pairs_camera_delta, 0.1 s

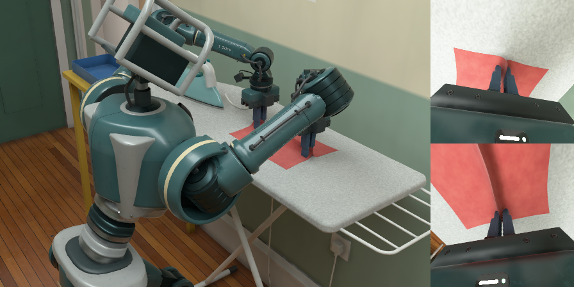R 255 23 1503, 0 89 46, 83 -26 49, 5. L 134 -57 1657, 0 89 46, 83 -26 50, 8. Base. Camera 809, 0 -89 -46

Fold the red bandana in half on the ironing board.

R: position x=+0 y=-6 z=-3 rotation rx=+0.0 ry=+0.0 rz=-0.1 grip=+1 | L: position x=+1 y=-6 z=-4 grip=-5
